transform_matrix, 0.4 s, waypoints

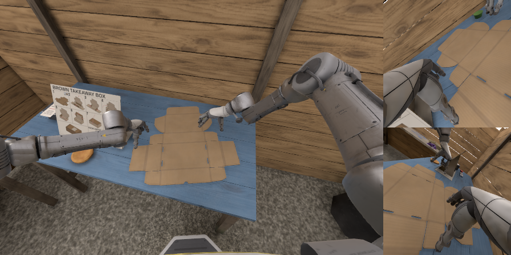R 690 -137 98, -3 14 -99, 29 95 12, 104, tips 9 -10 133, 25 112 135, 6 113 135, -11 113 131. L 643 234 85, -13 -2 -99, -95 29 12, 74, tips 9 10 133, 17 -112 134, 7 -47 80, -10 -44 72. Base. Camera 135 -3 764, 64 -3 -77, -5 -100 0
right matrix: -0.956 0.292 -0.031 0.690 0.285 0.949 0.137 -0.137 0.070 0.122 -0.990 0.098; gripper: 0.104; thumb: 0.009 -0.010 0.133; index: 0.025 0.112 0.135; middle: 0.006 0.113 0.135; ring: -0.011 0.113 0.131
left matrix: -0.284 -0.949 -0.135 0.643 -0.957 0.288 -0.017 0.234 0.055 0.124 -0.991 0.085; gripper: 0.074; thumb: 0.009 0.010 0.133; index: 0.017 -0.112 0.134; middle: 0.007 -0.047 0.080; ring: -0.010 -0.044 0.072
base: 0.000 0.000 0.000

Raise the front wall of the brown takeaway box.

right matrix: -0.958 0.287 -0.030 0.689 0.280 0.950 0.138 -0.137 0.068 0.124 -0.990 0.054; middle: 0.007 0.113 0.135
left matrix: -0.279 -0.951 -0.134 0.643 -0.959 0.284 -0.015 0.234 0.052 0.125 -0.991 0.040; gripper: 0.055; thumb: 0.011 -0.003 0.134; index: 0.016 -0.096 0.135; ring: -0.011 -0.044 0.071
